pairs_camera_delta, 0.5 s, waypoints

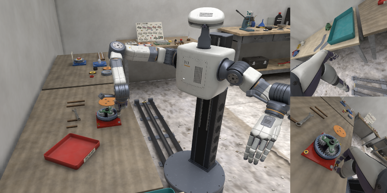R -150 105 1249, 0 90 44, -20 -43 88, 2, tips 16 35 124, 16 58 125, 7 45 63, -11 43 56, -22 42 51. L 395 193 784, 1 90 43, 72 -31 62, 96, tips 15 12 123, 21 -106 124, 4 -106 125, -13 -107 122, -28 -104 102. Base. Camera 705, -1 -90 -44

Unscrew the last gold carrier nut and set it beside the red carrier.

R: position x=+0 y=+26 z=+13 rotation rx=+0.2 ry=+41.5 rz=+20.2 grip=-2 thumb thumb_x=+2 thumb_y=+12 thumb_z=-4 index index_x=+2 index_y=-11 index_z=-4 ring ring_x=+0 ring_y=+0 ring_z=+0 little little_x=+0 little_y=+0 little_z=+0 | L: position x=+0 y=+0 z=+0 | base forward=+0 left=+0 turn_left=+0.0
